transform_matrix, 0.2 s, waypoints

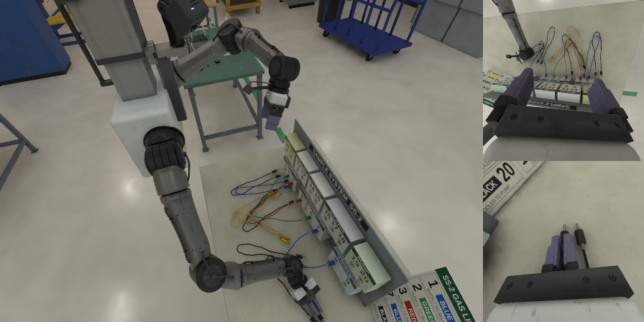R 419 -668 23, 30 -83 -47, -94 -34 0, 6. L 401 -165 524, -34 -21 -92, 17 94 -28, 94. Base. Camera 175 -768 1033, 13 66 -74, 96 -26 -6
right matrix: 0.162 -0.942 0.295 0.419 -0.441 -0.337 -0.832 -0.668 0.883 0.005 -0.470 0.023; gripper: 0.006
left matrix: -0.924 0.171 -0.341 0.401 0.253 0.944 -0.212 -0.165 0.286 -0.282 -0.916 0.524; gripper: 0.094
base: 0.000 0.000 0.000

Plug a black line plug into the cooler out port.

right matrix: 0.162 -0.942 0.295 0.419 -0.442 -0.337 -0.832 -0.666 0.882 0.005 -0.471 0.032; gripper: 0.000
